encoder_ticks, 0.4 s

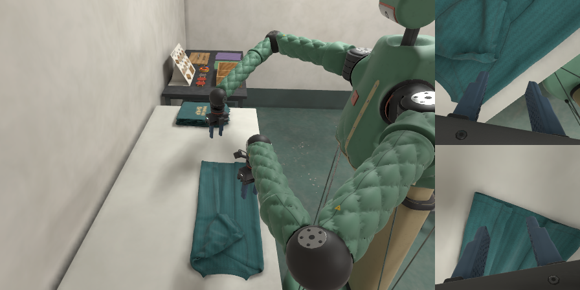R joints 91 59 -113 113 79 -67 -68, 690 -323 171, 4 2 -100, -82 -57 -4, 45. L joints 75 50 -97 134 65 -84 31, 533 145 193, 8 2 -100, -82 -57 -8, 45. Torso joints 827. Base. Camera 617 982 936, 4 -84 -54, -100 -6 1
3084,2719,759,3335,2950,1287,1271,45,2904,2614,939,3567,2788,1090,2396,45,827,0,0,2048

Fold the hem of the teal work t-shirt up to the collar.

3079,2688,758,3303,2963,1287,1090,45,2867,2470,966,3518,2794,1043,2663,45,829,0,0,2048
